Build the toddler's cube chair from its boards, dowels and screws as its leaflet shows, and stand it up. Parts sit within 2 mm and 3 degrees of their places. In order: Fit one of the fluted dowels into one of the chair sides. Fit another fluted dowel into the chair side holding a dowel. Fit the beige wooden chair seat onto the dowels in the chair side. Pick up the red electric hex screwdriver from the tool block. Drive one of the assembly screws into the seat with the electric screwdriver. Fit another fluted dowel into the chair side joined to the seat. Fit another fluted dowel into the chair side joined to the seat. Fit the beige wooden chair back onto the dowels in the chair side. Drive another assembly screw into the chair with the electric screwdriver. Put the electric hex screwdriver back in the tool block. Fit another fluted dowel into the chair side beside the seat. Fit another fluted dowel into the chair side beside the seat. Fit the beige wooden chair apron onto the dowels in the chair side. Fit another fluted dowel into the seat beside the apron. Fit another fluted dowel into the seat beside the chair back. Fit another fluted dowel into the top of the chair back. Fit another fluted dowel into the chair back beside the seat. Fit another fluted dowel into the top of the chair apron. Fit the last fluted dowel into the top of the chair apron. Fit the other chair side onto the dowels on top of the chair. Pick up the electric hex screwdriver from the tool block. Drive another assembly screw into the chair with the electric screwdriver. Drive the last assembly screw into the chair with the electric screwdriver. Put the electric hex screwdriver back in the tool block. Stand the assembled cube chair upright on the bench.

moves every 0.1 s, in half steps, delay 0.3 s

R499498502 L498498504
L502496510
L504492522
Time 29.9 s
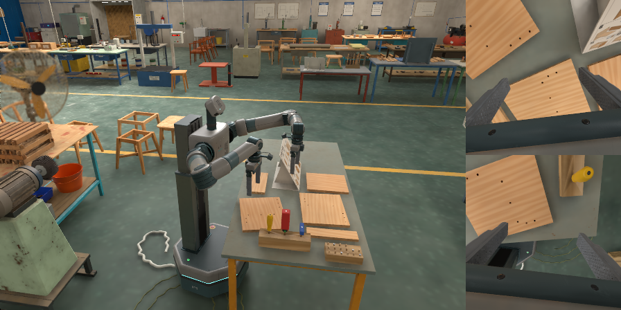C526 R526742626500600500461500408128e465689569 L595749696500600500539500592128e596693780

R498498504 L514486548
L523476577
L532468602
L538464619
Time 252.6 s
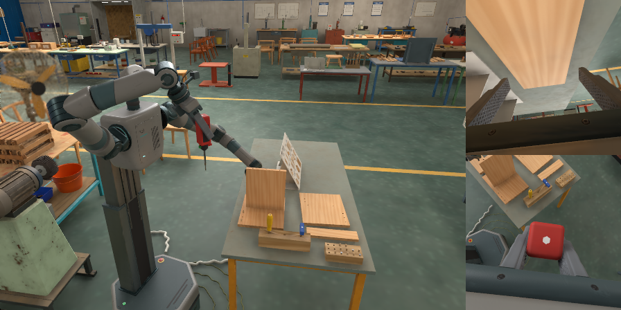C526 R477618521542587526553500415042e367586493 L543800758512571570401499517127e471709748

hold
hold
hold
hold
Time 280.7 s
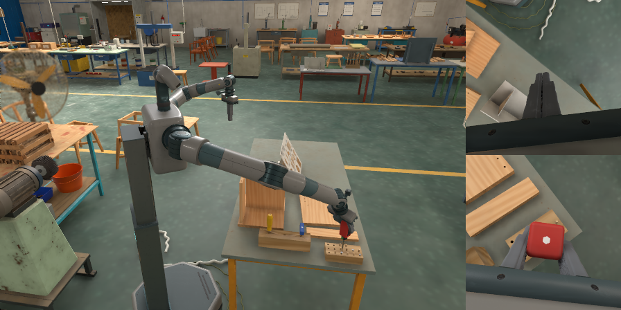C526 R639763565540587530560500420042e538665527 L494694770501600500439501579000e414652789

hold
hold
hold
hold
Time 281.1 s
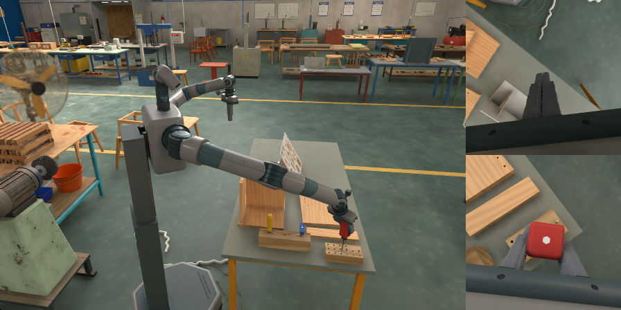C526 R639763565539587530560500420042e538665528 L494694770501600500439501579000e414652789

hold
hold
hold
R496510500500500500500
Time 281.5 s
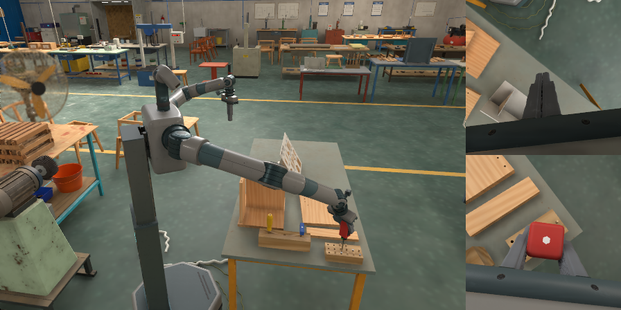C526 R639763565540587530560500420042e538665528 L494694770501600500439501579000e414652789

hold
R496508500
R496498498
R495488497
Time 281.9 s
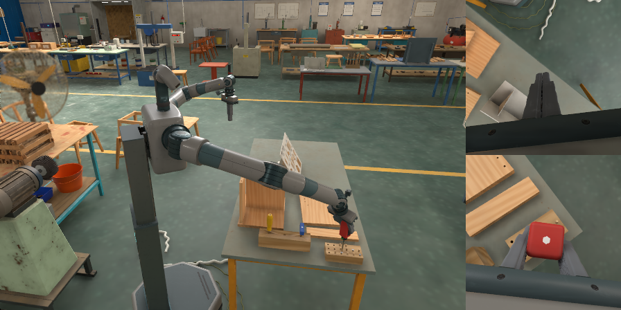C526 R639764565539587530560500420042e538666528 L494694770501600500439501579000e414652789

R496470498
R496450498
R496426498
R494418499
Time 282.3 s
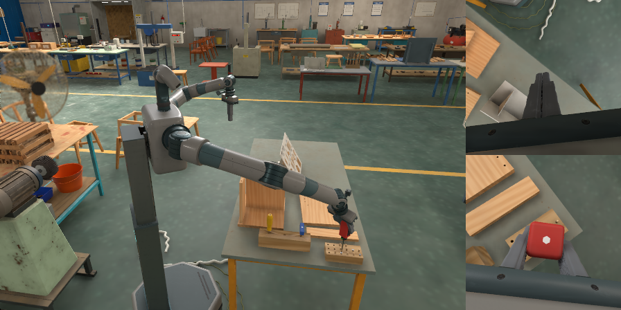C526 R639763565539587530560500420042e538665528 L494694770501600500439500579000e414652789

R495428502
R496446500
R497468501
hold
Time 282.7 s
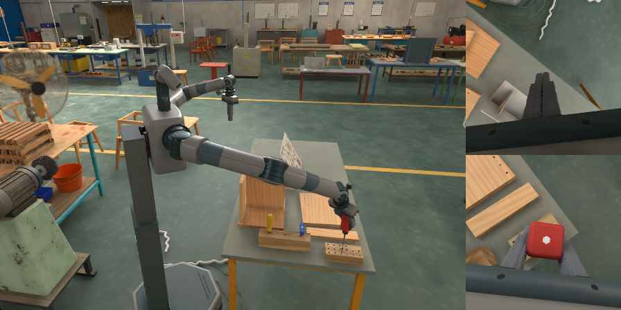C526 R639753565540587530560500420042e537658524 L494694770501600500439500579000e414652789

hold
hold
hold
L496498500 B499502497
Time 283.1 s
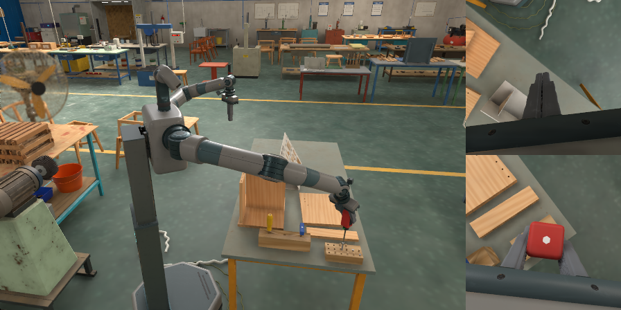C526 R639748565539587530560500420042e537654523 L494694770501600500439500579000e414652789

B497507490
B494514479
B491522467
B488530456
B486536446
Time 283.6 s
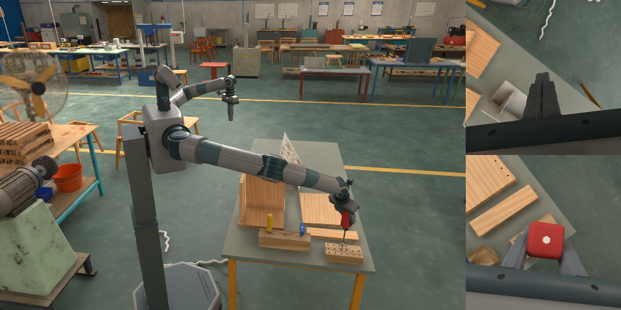C526 R637748563539587529559500420042e535654522 L495694769501600500440500580000e415652789

B484541438
B482546431
B481550425
B481553421
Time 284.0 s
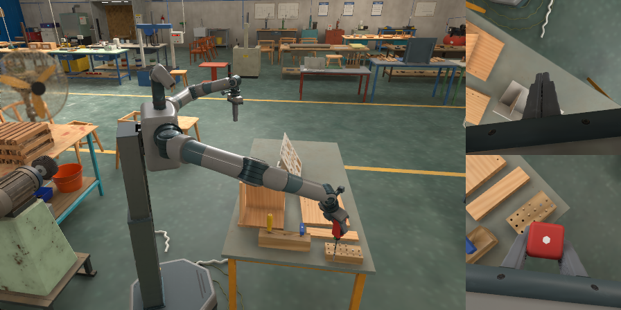C526 R620748544543587524549500413042e513653515 L504694766501600500450500587000e427652796

B481554419
B480554419
B480552421
B481550425
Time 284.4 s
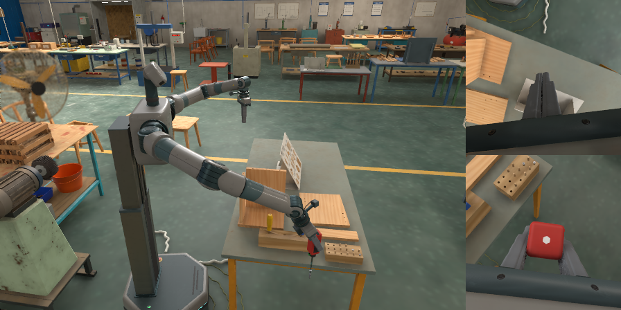C526 R584748516547587515529500404042e474654511 L519694758501600500470500595000e450652804

B483547430
B484542437
B486536445
B488530455
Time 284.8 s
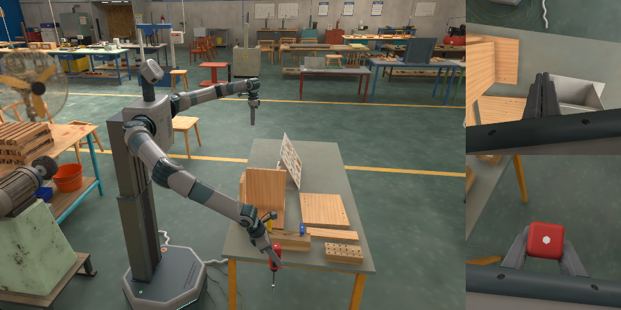C526 R540747495549587503506500400042e432654516 L532694746501600500492500600000e476652806

B491523465
B494515477
B497507488
hold
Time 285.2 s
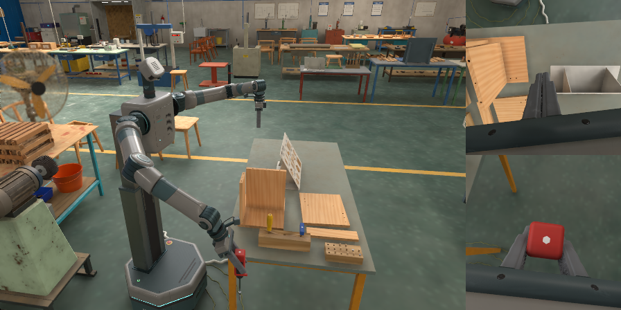C526 R506747488549587495490500401042e403654526 L541694736500600499509501600000e495652804

hold
hold
hold
hold
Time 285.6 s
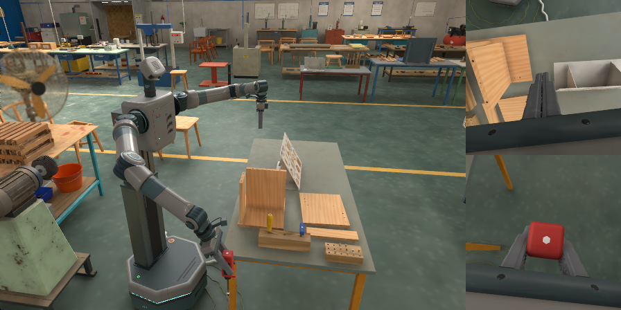C526 R497747486549587493485500401042e396654529 L543694733500600499513501599000e500652803

hold
hold
hold
hold
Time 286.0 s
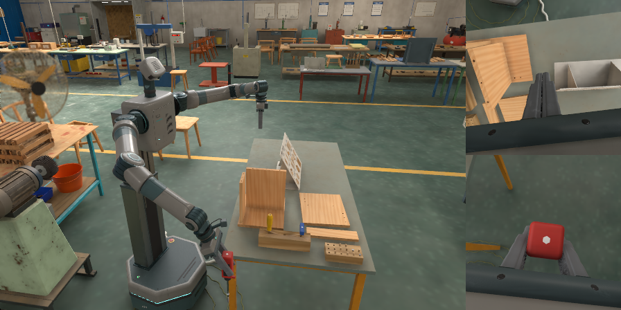C526 R497748486549587493485500401042e395654529 L542694732501600500513500599000e500652803

hold
hold
R497490514500496500500 L488492496498498504536
R497484528500492500500 L478482491498496508500
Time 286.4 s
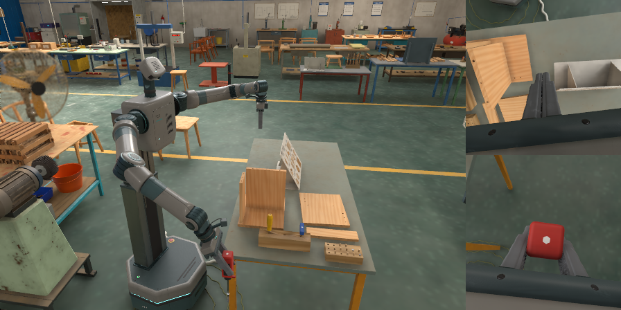C526 R497748486549587493485500401042e396654529 L542694733501600499513500599000e500652803

R497472555500486500500 L458466476495492518500
R495460579500480500500 L438450463495486527500
R496448604500472500500 L418432449492482537500
R496442620500466500500 L404420441491478543500e511418474
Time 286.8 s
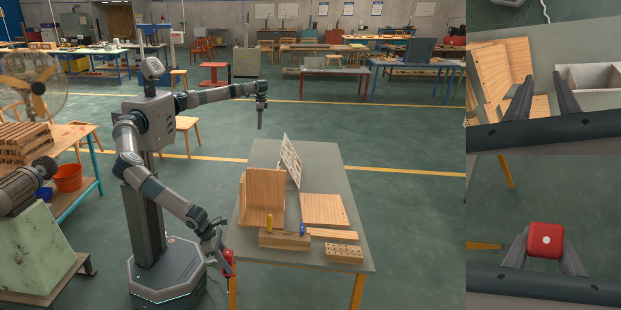C526 R497747488549587494488500401042e395653529 L540693731498600499512502599036e500651803

R497438627502464501500 L394418436490476549500e512420472
R495438631502464501500 L383418435494472555500e512432472
R495436631502464501500 L373422432496468563500e518468464
R495438631500464500500 L372432434502468566500e517488466
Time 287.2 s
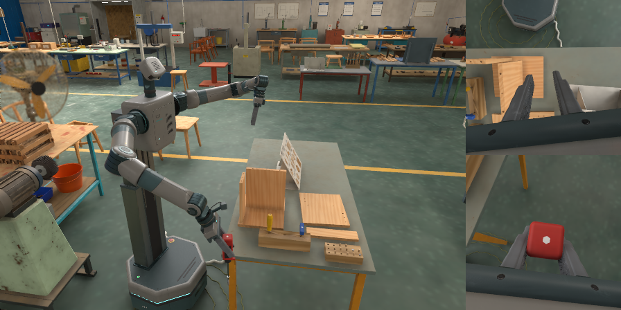C526 R497739505549587501504499400042e389646527 L528682723478597494501507600036e503648798

R495438631500464500500 L373434436506468571500
R495438631502464501500 L374430439511470574500
R495436631503462499500e511472506 L380424445515472575500
R495436631503462499500 L386420450519474577500
